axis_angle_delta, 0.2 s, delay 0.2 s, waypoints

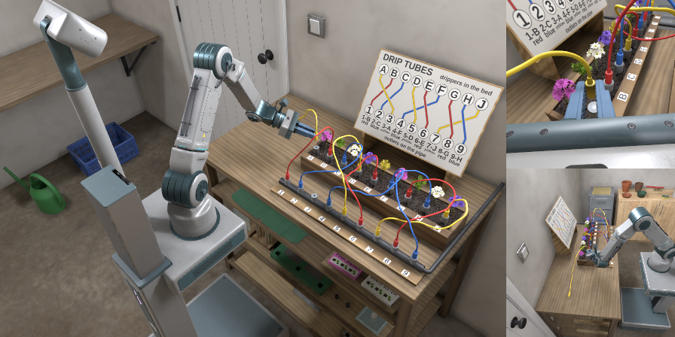R 591 -48 161, 46 -81 -37, -87 -50 1, 12. Base. Camera -358 -851 1149, 46 57 -68, 72 -69 -9

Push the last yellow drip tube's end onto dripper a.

position: 0.1 -0.4 -1.1; rotation: 0.71 -0.70 0.05 0.3; gripper: 0.0
base: 0.0 0.0 0.0
